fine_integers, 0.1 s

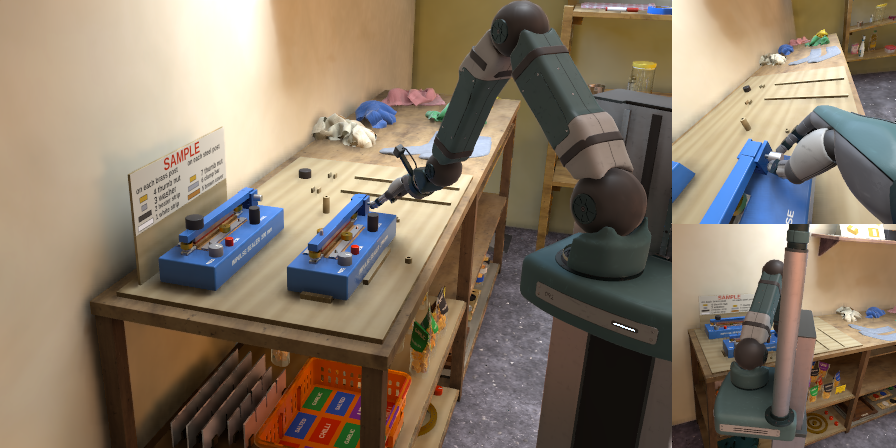R -28 -612 101, 45 -64 -62, -87 -47 -14, 4, tips 16 33 124, 16 59 126, 6 45 63. Base. Camera 1126 553 701, -61 -70 -37, -75 66 1
-2757,-61232,10078,21585,-13839,11494,424,1584,3267,12435,1567,5874,12552,640,4506,6269,0,0,0

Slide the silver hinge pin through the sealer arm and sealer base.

-2509,-61713,10063,21614,-13921,11535,0,1741,4186,12198,1656,4947,12273,636,4522,6282,4,0,3
